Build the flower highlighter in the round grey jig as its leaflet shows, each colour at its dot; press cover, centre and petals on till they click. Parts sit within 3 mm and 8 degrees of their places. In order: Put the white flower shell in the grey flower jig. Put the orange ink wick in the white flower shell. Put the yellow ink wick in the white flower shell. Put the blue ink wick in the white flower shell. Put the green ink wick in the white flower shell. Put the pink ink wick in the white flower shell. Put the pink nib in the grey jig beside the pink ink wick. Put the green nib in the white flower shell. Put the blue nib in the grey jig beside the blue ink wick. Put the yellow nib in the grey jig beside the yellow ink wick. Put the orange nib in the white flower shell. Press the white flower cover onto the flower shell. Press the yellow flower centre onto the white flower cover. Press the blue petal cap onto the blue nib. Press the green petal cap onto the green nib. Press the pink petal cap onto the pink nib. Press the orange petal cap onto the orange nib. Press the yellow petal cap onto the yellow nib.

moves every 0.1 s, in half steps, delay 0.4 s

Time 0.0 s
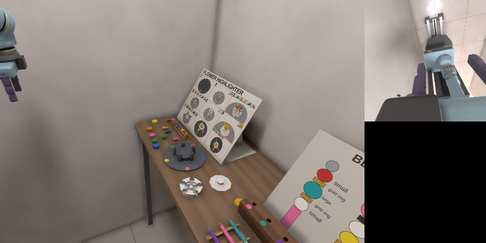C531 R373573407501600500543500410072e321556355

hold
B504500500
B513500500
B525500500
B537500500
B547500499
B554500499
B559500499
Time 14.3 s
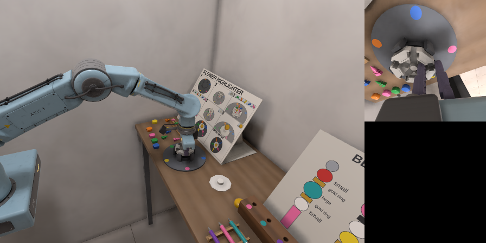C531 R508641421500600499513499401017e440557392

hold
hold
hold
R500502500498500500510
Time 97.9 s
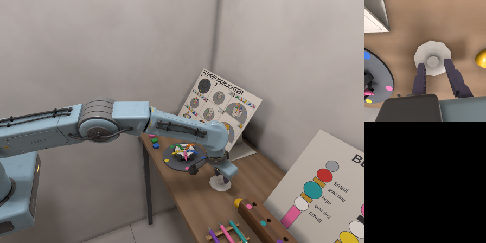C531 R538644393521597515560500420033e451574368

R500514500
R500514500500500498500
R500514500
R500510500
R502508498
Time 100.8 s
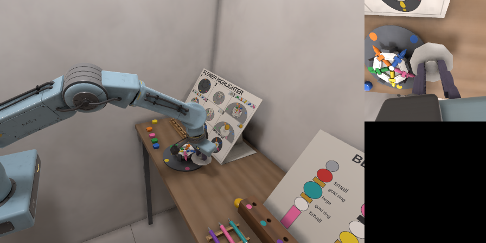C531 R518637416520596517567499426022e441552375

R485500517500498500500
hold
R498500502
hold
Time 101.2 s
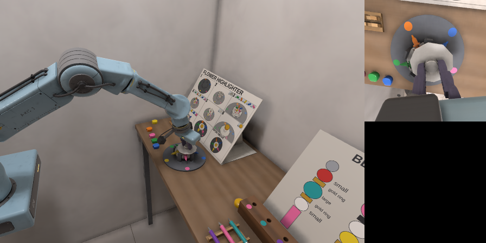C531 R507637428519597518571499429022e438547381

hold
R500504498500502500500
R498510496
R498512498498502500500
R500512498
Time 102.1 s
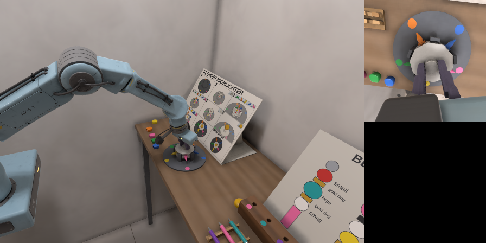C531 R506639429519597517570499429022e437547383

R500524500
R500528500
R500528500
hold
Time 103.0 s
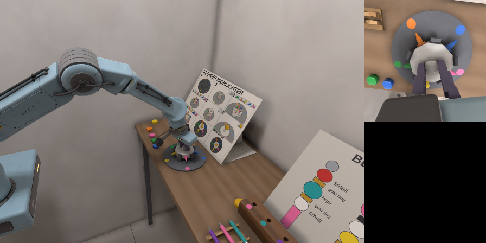C531 R506640429521596517570498429022e438548383

hold
hold
R498498502
R496494504
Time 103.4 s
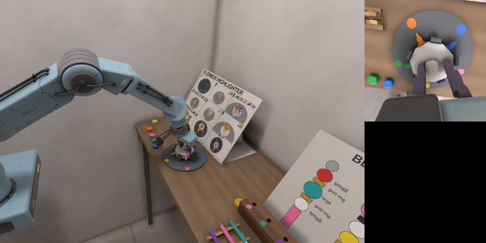C531 R506640429519597517570499429033e438548383

R496486504
R500480498498498500500
R511468483494490496500
R523462464485480493512
R540472439473464490500
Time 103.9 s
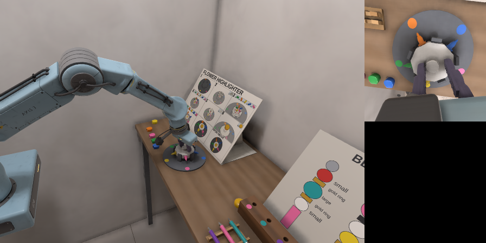C531 R505639429519597517570499429033e437547383

R554488416463450487500
R561498403457446487500
R561498403455444491500
R561500403452444495500
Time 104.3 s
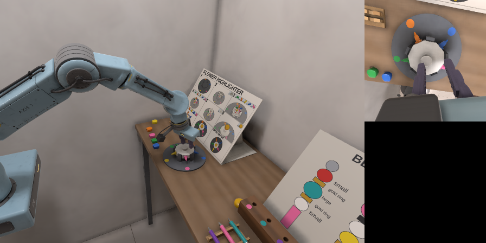C531 R508633426521597514575493435033e436545382

R563502401452446497500
R563504403452446499500
R563508403450446504500
R563524403448448508500
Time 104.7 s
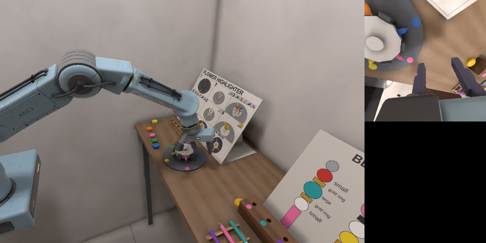C531 R522631403528595490594470481045e440551379

R561538405449452510500
R554546414453456509500
R545544429461464509500
R531532454473478508500
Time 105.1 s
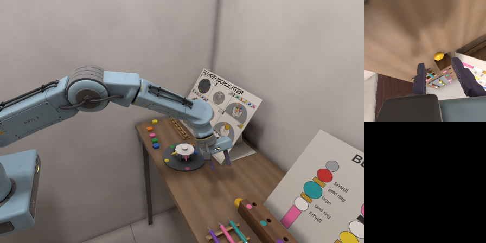C531 R537633381536588468591474532045e446562377

R516518477486488503500
hold
R500500498498500500500
hold
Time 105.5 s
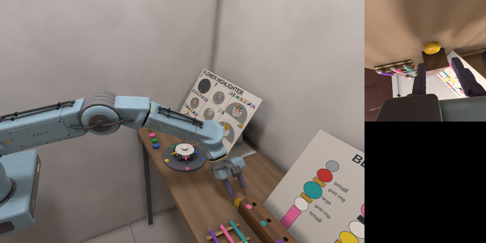C531 R548642364541578452578497562045e451578375

R500502502500500500500
hold
R502506500502504500500
R502512500502506500500
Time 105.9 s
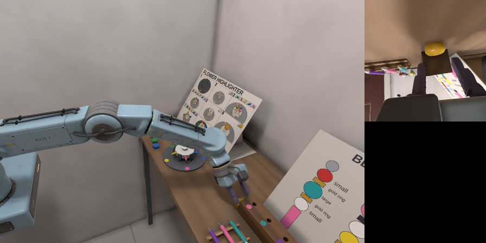C531 R549643362542576450576500565045e451579375

R500516500
R500516500
R500516500
R500516500
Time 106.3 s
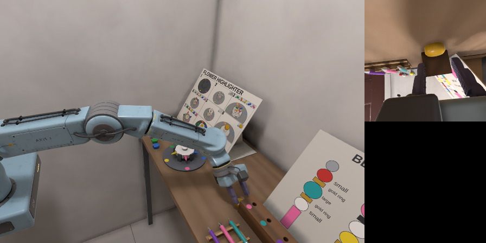C531 R549643362541576450577500564045e451581375

R500512502
R502508502500500500484
R502504502
hold
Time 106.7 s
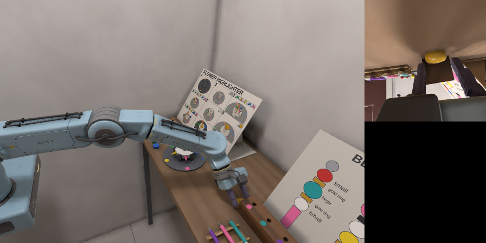C531 R549647362541577450578500563045e452584375

hold
R500498500
R500492500500500500493
R498482502
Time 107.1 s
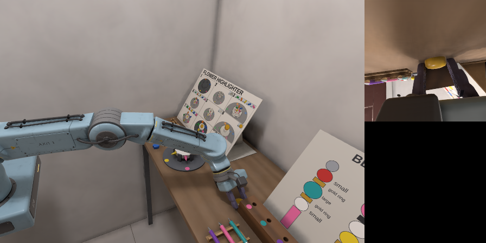C531 R549649363540576450578500563035e452586376

R491460515500504502500
R478440532500508502504
R460436557500512500500
R443444578502518502500e473430544
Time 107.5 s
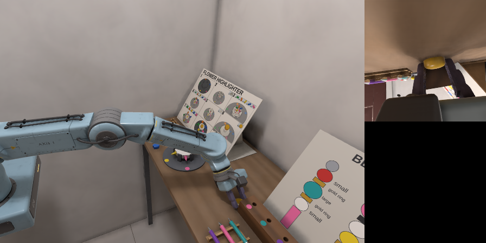C531 R549648363541576450578500563034e452585376

R434464589502522502500e474446550
R432484591500522502500
R432496593500522502500
R432500593500522502500
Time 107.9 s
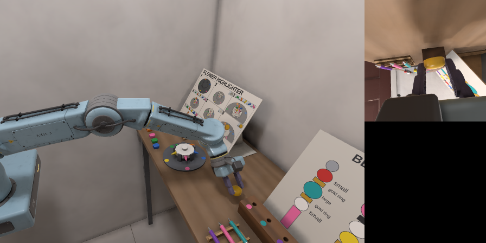C531 R544637370538577448581500558034e449574380

R432502591500522502500
R432500593498520500500
R432500593498520500500
R434502591498522500500
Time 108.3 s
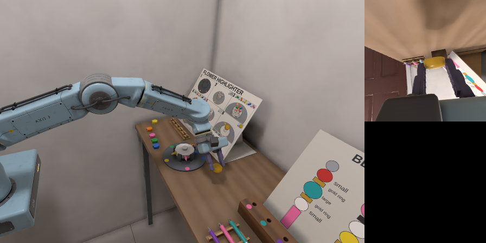C531 R530632389528578444589500545034e443565392

R442508582498520500500
R451514568498516500500
R469516542498510500500
R485512521
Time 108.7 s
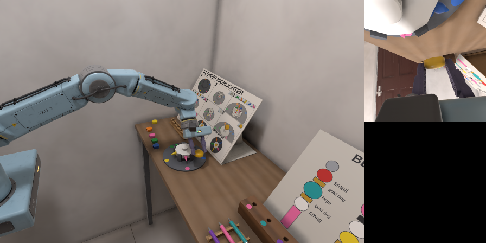C531 R515632409519577440595500530034e437564406

R494508506
hold
hold
hold
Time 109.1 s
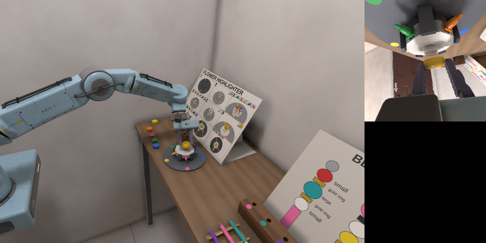C531 R504634424512576437598500518034e433568416

hold
R500504500
R500508500500500498500
R500510500
R500510500
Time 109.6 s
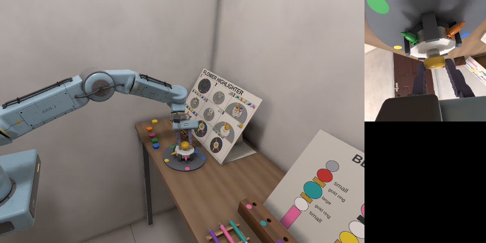C531 R504635425512576437598500518034e433569416

R500512500
R500512500
R500510500
R500510500
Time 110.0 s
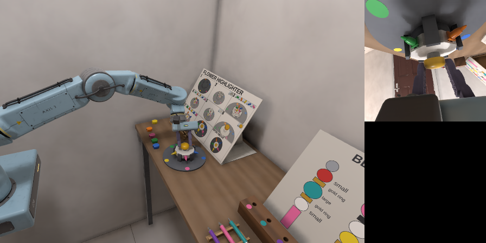C531 R504637425512576437598499518034e433569417

R500512500
R500516500
hold
hold
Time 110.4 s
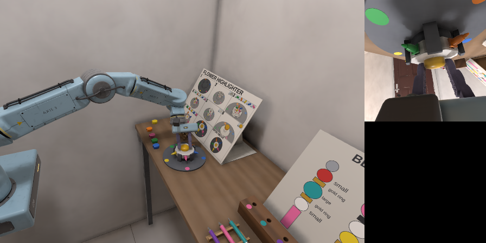C531 R504639425513576437598499518034e433570417

R500508500
R500502498500498504511
R500500498
hold
hold
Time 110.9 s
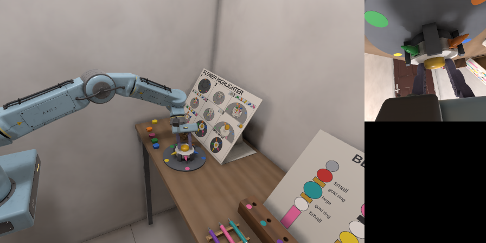C531 R504639425513576436598498518034e433571417

hold
R496498500
R494494500
R496488500
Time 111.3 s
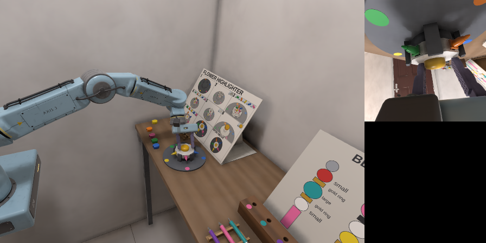C531 R504639424513576436598499519045e433570417

R498482500502502498500
R492478505508506493500e497470490
R485478511515514489500e495458482
R471486520529526480500
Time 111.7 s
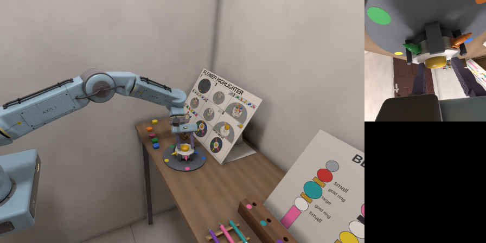C531 R503638425513576437598499519045e433569417

R460496531540538471487
R454498533546546471500
R452500535550550472500
R452502535552554476500
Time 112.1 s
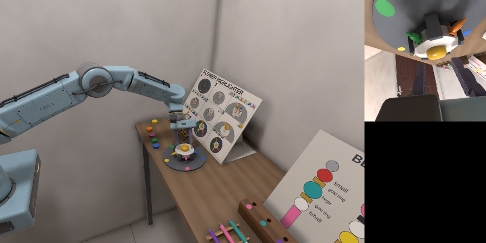C531 R501634426513579441599494513045e432563415

R452506535551554482500
R453522537553556486500
R454534535551556490500
R460540531546548495500
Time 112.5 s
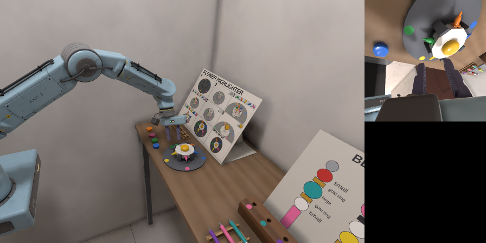C531 R490634434517594470591474469032e426543405

R468536524538538499500
R479526516526526500500
R490512507512512501500
R496506504504504500500
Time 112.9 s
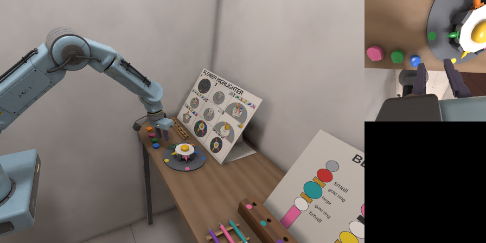C531 R481638441519598497571484431032e423537401

hold
hold
hold
R498506500500494500500
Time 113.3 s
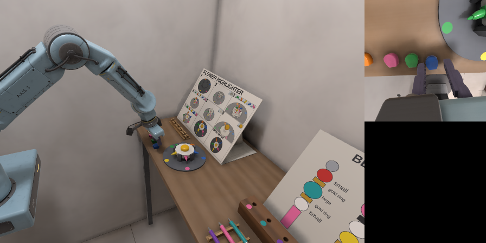C531 R476644445520597513555500416032e424536400

R498512500500490500500
R500516498500492500500
R500516498
R500516500
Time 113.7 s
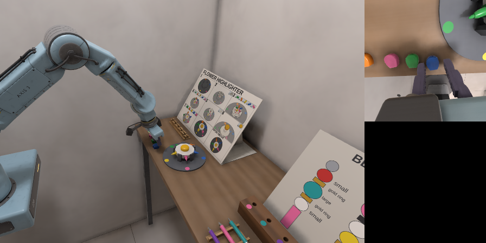C531 R476644445521597513555500416032e424537400

R500514500
R502510498
R502508498500500500487
hold
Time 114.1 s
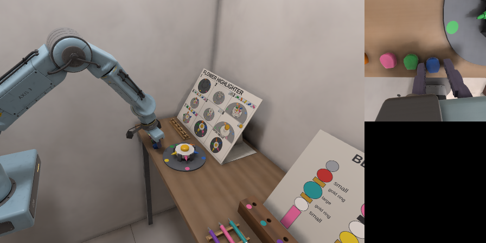C531 R475648445520597514559500419032e425539400

hold
hold
R500498500500500500492
R500492500
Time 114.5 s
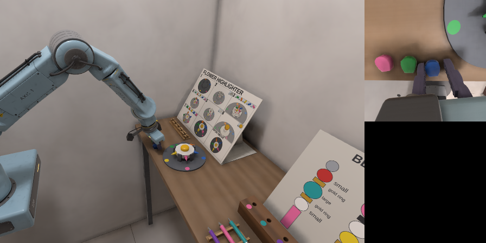C531 R476650444520597514559500419032e426540400

R504480498500502500500
R519456491500510502504
R543434485500518502500
R572428473498532502500
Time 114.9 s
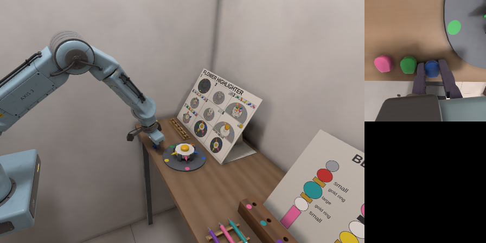C531 R476650444520597514559500419023e426540400

R596434465498544502500
R609452460500550502500
R611474458500550502500
R609494460500548500500
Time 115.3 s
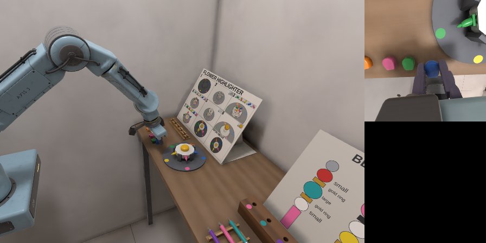C531 R482639442520597512550500413023e425536396

R606508462500548498500
R594530467500542496500
R582548470500536496500
R559554478500526496500
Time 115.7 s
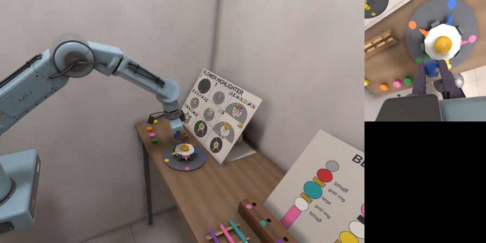C531 R503630434521598504519500402023e430542396

R533552488500514496500
R514538495500506498500
R504524498
hold
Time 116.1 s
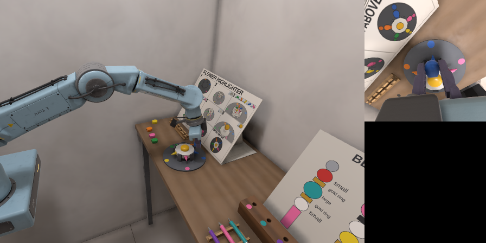C531 R526637426523597496484500401023e442568398

R500502500
hold
hold
hold
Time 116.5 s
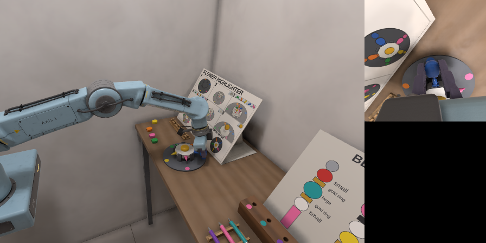C531 R529644425524597495479500402023e443573399

R496500500
R490500503
R484500505
R482500505498498500500
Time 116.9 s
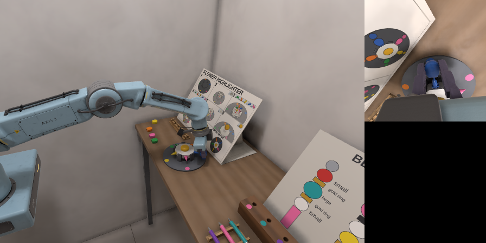C531 R529644425524597495479500402023e443573399

R482500503
R486498503500498500500
R488500503
R492500503
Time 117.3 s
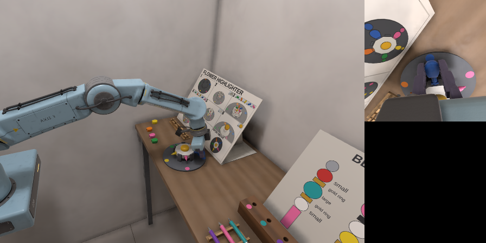C531 R526645425524597495480500402023e442570399

R494500502e500494494
hold
hold
R496502502
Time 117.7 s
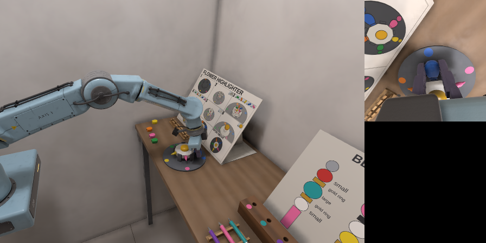C531 R523644426524597495481500402023e441566400

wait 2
R500502502
R502502500500500500510
R502502500500500500508
R502500500
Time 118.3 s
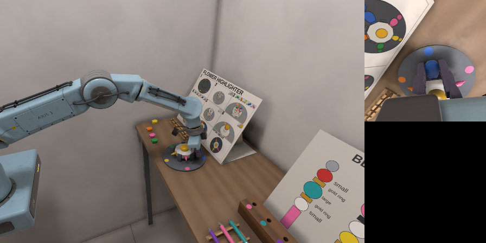C531 R523644426524597495481500402023e441565399

hold
hold
R500498502
R500494504
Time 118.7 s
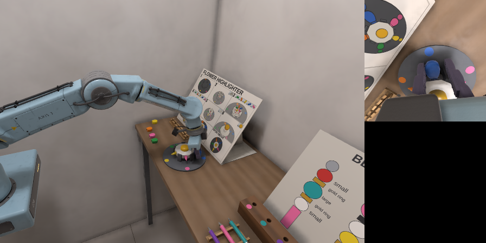C531 R523645426524597495481500402032e441566399

R500490504
R498482504
R488466507500496502500
R475452514498490504500
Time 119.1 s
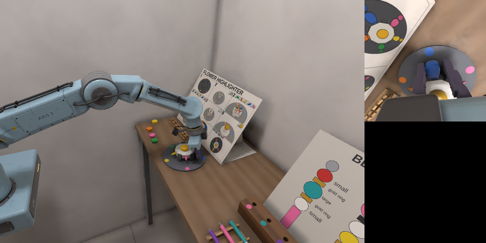C531 R524644427524597495481500402031e441566399

R450454530497482508500
R425466541497474512500
R413480548497470514500
R409492549497468514500
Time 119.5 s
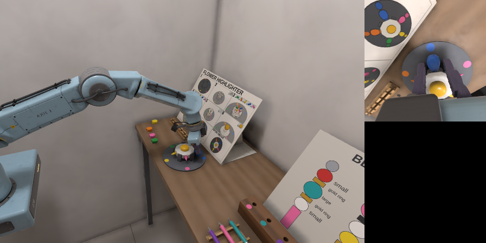C531 R521637428523597495485499401031e439561399

R407506551497466514500
R407516551499468514500
R409532551499468514500
R411544548499468512500
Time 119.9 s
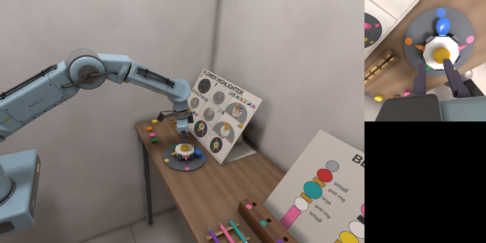C531 R503632438514599497507496400031e431549402

R421546544501472510500
R438538535501478510500
R461526521501486508500
R481514509500492504500
